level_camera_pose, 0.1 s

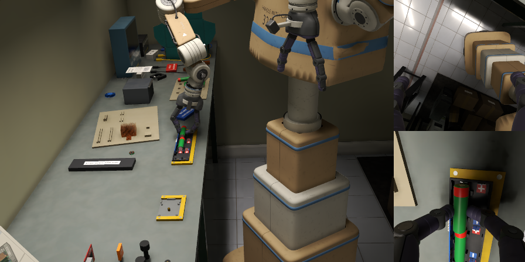R -103 700 1364, -30 95 4, 95 30 -6, 13, tips 0 -14 145, 0 16 146. L 210 356 929, 0 100 0, -44 0 90, 126, tips 0 75 146, 0 -74 147. Base. Camera 730, -4 46 89, 100 8 0
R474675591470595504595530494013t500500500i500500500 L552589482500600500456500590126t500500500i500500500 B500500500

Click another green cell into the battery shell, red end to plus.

R474674591470595504595530494016t500499500i500502500
